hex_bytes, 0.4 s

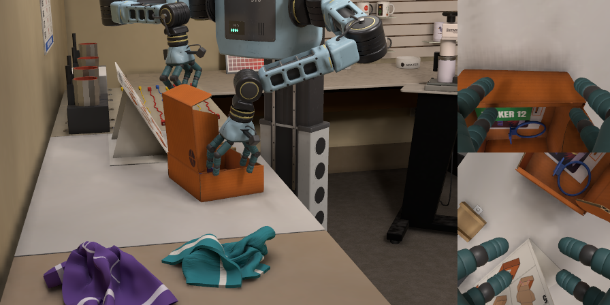R -137 339 1961, 8 100 2, -54 7 -84, 43, tips 19 -30 114, 19 30 114, -19 30 114, -19 -30 114. L -5 481 1655, -21 96 18, -87 -10 -49, 81, tips 19 49 131, 19 -48 131, -19 -48 131, -19 49 131. Base. Camera 575, 0 26 97, 100 2 0

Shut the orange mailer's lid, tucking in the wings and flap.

81DCBD6987F97FB8179E78008008008008008008008008008008008007D580F87D8707C294D474800800800800800800800800800800800800800800800
